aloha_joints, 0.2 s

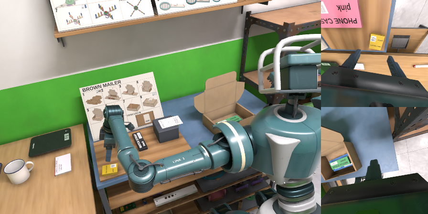R joints 103 69 -81 119 97 -90 52, 421 -269 943, 26 13 -96, 0 -99 -13, 0. L joints 92 97 -77 93 -105 100 73, 329 635 905, 5 27 -96, -98 18 0, 78. Torso joints 252. Base. Camera -502 587 1630, 81 -20 -54, -29 -95 -8
[1.598, 1.694, -1.346, 1.623, -1.833, 1.748, 1.266, 0.71, 1.790, 1.203, -1.420, 2.077, 1.690, -1.577, 0.912, 0.00, 0.252, 0.000, 0.000, 0.000]

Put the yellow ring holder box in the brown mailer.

[1.592, 1.679, -1.342, 1.589, -1.848, 1.754, 1.282, 0.71, 1.790, 1.204, -1.420, 2.076, 1.690, -1.576, 0.911, 0.00, 0.252, 0.000, 0.000, 0.000]
